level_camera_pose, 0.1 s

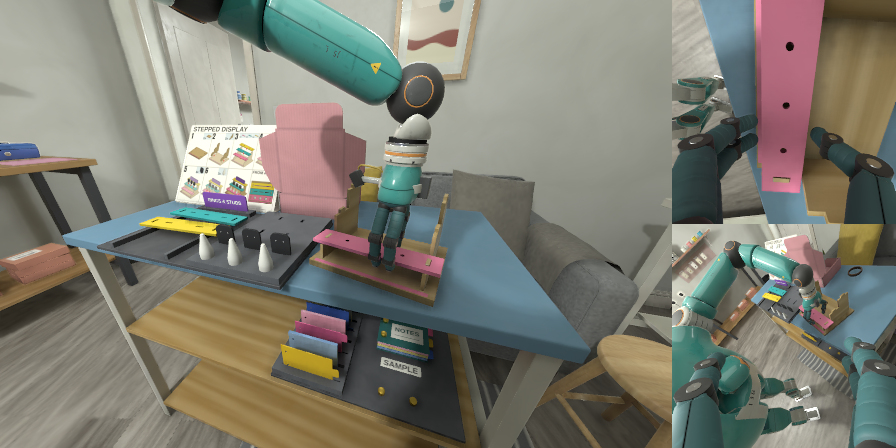R 262 -161 31, -64 55 54, 77 43 46, 126, tips 0 -75 146, 12 74 147, -12 74 147. L 95 196 338, -4 100 0, 50 1 87, 57, tips 0 38 145, 12 -37 147, -12 -37 146. Base. Head 46 23. Camera 251, 0 40 92, 100 0 0
R566460258436555554577543546126t500500500i500500500m500500500 L524549335496600500550501587057t500500500i500500500m500500500 B500500500 E500500

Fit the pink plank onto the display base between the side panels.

L523545335497600500550501587058t500501500
